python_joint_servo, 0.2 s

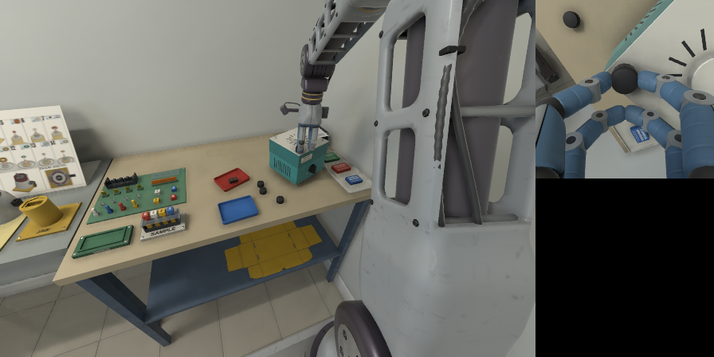R joints 16 22 98 0 60 8, 831 -150 171, 0 0 -100, 91 -41 0, 21, tips 18 -18 147, 18 19 147, -18 6 142, -18 -6 142. Torso joints 319. Base. Head -19 39. Camera 321 162 503, 74 -26 -63, -33 -94 0
arm.servo_j([0.282, 0.390, 1.708, 0.004, 1.046, 0.137])
arm.gripper.move(0.021)
arm.move_thumb(0.018, -0.018, 0.147)
arm.move_index(0.018, 0.019, 0.147)
arm.move_middle(-0.018, 0.006, 0.142)
arm.move_ring(-0.018, -0.006, 0.142)
torso.move(0.319)
base.move(0.000, 0.000, 0.000)
head.move(-0.334, 0.677)

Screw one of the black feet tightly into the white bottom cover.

arm.servo_j([0.275, 0.373, 1.738, 0.005, 1.031, 0.659])
arm.gripper.move(0.006)
arm.move_thumb(0.018, 0.000, 0.139)
arm.move_index(0.018, -0.007, 0.135)
arm.move_middle(-0.018, -0.006, 0.136)
arm.move_ring(-0.018, 0.006, 0.136)
